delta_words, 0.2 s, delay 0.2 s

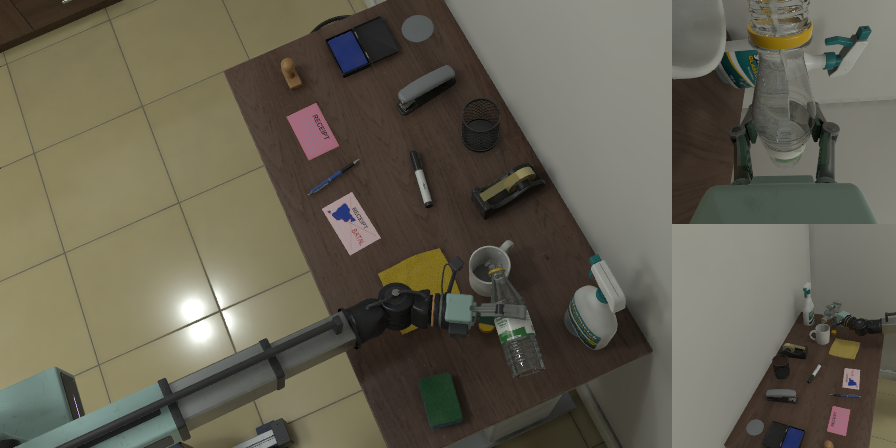R 143 1544 423, 99 1 -12, 1 -100 -4, 58. Camera 1668, -12 92 37, 99 13 0

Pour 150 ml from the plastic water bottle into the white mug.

R left 1 up 4 away 1 tipnear 2 tipright 1 close 10
